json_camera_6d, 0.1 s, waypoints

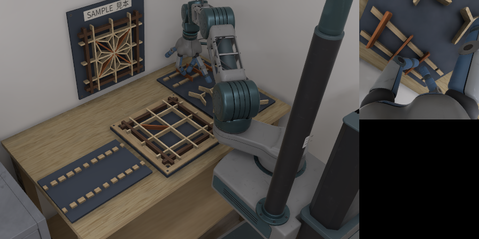R 29 -207 1673, -7 75 66, -73 41 -55, 9, tips 0 -14 157, 129 0 133, 0 14 158, -121 0 140. Base. Camera 1759, 5 -77 -64
{"arm": {"position": [0.029, -0.207, 1.673], "rotation": [0.682, 0.517, -0.517, -0.728, 0.412, -0.548], "gripper": 0.009, "thumb": [0.000, -0.014, 0.157], "index": [0.129, 0.000, 0.133], "middle": [0.000, 0.014, 0.158], "ring": [-0.121, 0.000, 0.140]}, "base": [0.000, 0.000, 0.000]}

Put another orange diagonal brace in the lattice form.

{"arm": {"position": [0.029, -0.199, 1.676], "rotation": [0.683, 0.513, -0.520, -0.728, 0.417, -0.544], "gripper": 0.008, "thumb": [0.000, -0.013, 0.158], "index": [0.128, 0.000, 0.134], "middle": [0.000, 0.014, 0.158], "ring": [-0.121, 0.000, 0.140]}, "base": [0.000, 0.000, 0.000]}
